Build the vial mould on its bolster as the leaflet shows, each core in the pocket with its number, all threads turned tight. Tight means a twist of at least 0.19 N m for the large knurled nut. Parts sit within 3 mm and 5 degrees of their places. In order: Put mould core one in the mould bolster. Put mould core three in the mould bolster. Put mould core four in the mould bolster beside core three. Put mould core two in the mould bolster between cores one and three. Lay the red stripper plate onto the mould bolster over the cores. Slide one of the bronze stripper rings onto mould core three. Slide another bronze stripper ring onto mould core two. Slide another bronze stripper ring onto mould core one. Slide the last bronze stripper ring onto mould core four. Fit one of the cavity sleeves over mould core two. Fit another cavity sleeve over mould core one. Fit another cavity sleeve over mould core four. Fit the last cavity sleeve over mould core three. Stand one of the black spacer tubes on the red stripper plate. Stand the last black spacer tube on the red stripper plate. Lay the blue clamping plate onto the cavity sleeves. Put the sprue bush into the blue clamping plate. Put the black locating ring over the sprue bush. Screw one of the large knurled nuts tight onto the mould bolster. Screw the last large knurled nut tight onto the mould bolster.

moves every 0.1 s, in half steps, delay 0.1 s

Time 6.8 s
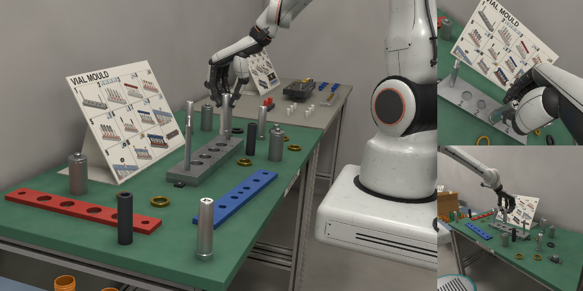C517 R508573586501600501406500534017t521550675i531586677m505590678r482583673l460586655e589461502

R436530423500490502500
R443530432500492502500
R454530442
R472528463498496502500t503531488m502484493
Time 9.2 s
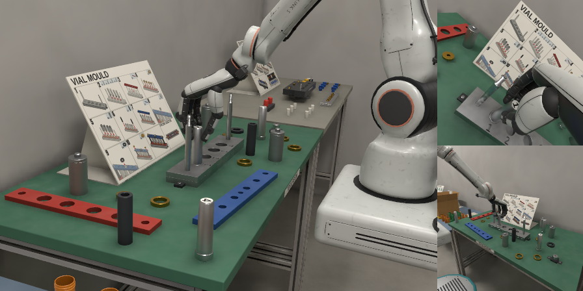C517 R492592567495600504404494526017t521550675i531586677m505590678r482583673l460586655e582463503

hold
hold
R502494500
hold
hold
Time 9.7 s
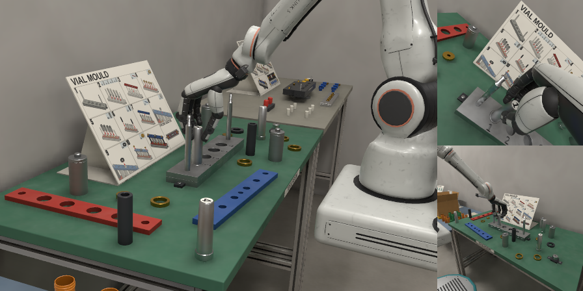C517 R492592566495600504404494526017t521550675i531586677m505590678r482583673l460586655e582463503

hold
R502500500t502523491i498486495m502487494
Rt501508498i499495499m501495499
R502502498t500499500i500501500m500501500r500501500l500501500
Rt500499500i500501500r500502500l500502500
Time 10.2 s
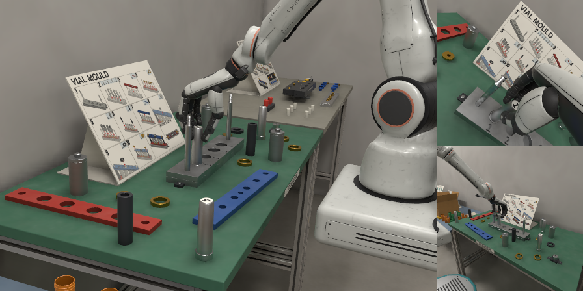C517 R492592567495600504404494526019t521549676i531587678m505590679r482583673l460586655e582463503

Rt500499500i500502500m500502500r500503500l500503500
Rt500498500i500502500m500502500r500503500l500503500
Rt500493500i500506500m500505499r500507500l500507500
Rt500486500i500513500m500510499r500512500l501513500
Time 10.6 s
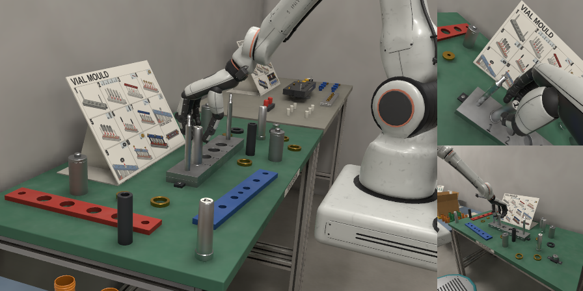C517 R492592566495600504404494526024t521546676i531590678m505593679r482587673l460589655e582463503

Rt500485501i499514501m500511500r500517500l501514500
R500498500i499508500m501507500r500512500l500512500
Rt500495501m501502500
hold
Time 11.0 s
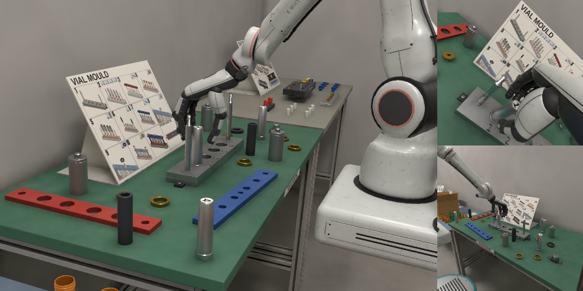C517 R492592566495600504404494526053t521530677i530604678m506605678r482604673l461606655e582463503

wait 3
R502498500
hold
hold
R502494500
R502474502
R504450507
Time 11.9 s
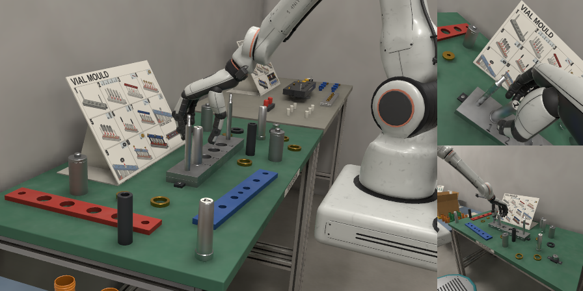C517 R492592566495600504404494526054t521529677i530604678m506604678r482605673l461608655e582463503

R516434527
R528432549498502500500
R541446571
R550462588498502498500
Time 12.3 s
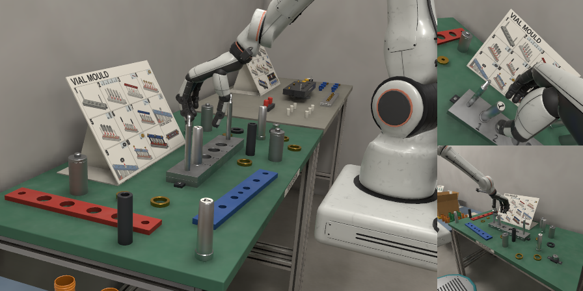C517 R495579572495600504404494527054t521529677i530604678m506604678r482605673l461608655e587461500

R554470595497502496500
R553472593499504496500
R553472593
R551472592500502498500
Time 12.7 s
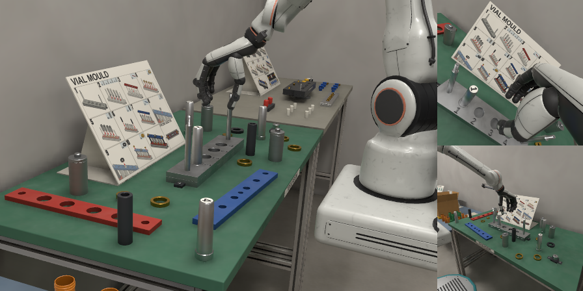C517 R506572592496600503404495529054t521529677i530604678m506604678r482605673l461608655e587462506

R551474592500502498500
R553472593500504498500
R553476593
R553482591502504498500
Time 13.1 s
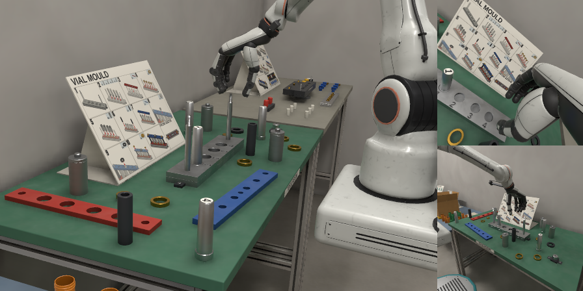C517 R517566612497600502405496530054t521529677i530604678m506604678r482605673l461608655e587466516

R553498593
R551512592500502498500
R550528588500504498500
R550538588
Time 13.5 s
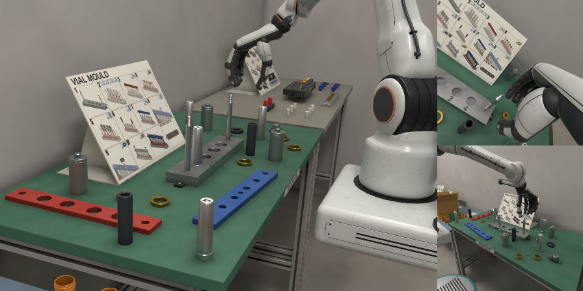C517 R529565632498600501405498532054t521529677i530604678m506604678r482605673l461608655e587472530

R549542582502502500500
R547540580502502500500
R540540569502504498500
R531538555
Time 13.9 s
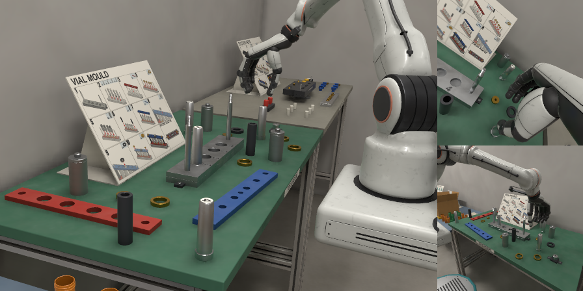C517 R540574652499600500406499533054t521529677i530604678m506604678r482605673l461608655e589484547

R521534534
R512526518
R503512505
hold
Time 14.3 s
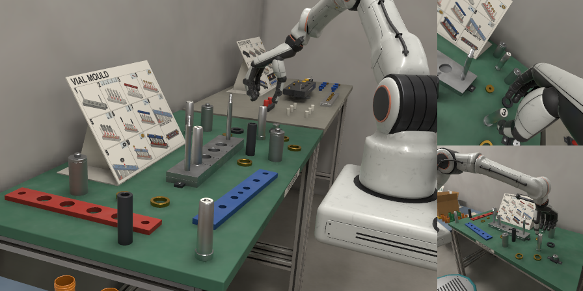C517 R545582661500600500406500534054t521529677i530604678m506604678r482605673l461608655e590493555

hold
R502498498
R502502498t500505500i500499501m500497500r500497500l500498500
R502516498t500511500i500493501m500491500r500491500l500492500
